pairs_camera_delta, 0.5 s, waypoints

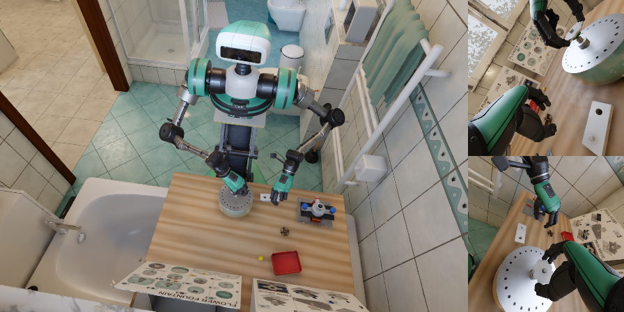R 11 157 1225, -4 59 81, 89 38 -24, 48, tips 15 15 124, 24 78 125, 7 78 125, -10 41 59, -21 40 54. L 210 205 1243, 5 82 57, 62 -47 62, 36, tips 15 -21 125, 24 -72 126, 6 -72 126, -10 -40 66, -21 -39 60. Base. Camera 1220, 3 -59 -81

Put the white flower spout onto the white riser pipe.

R: position x=+0 y=+4 z=+7 rotation rx=+0.0 ry=+0.1 rz=+0.0 grip=-15 thumb thumb_x=+1 thumb_y=+6 thumb_z=+0 index index_x=+0 index_y=-3 index_z=+0 middle middle_x=+0 middle_y=-3 middle_z=-1 ring ring_x=+0 ring_y=+0 ring_z=+0 little little_x=+1 little_y=+0 little_z=+0 | L: position x=+0 y=+0 z=+0 grip=+1 thumb thumb_x=+0 thumb_y=+0 thumb_z=+0 ring ring_x=+0 ring_y=+0 ring_z=+0 little little_x=+1 little_y=+0 little_z=+0
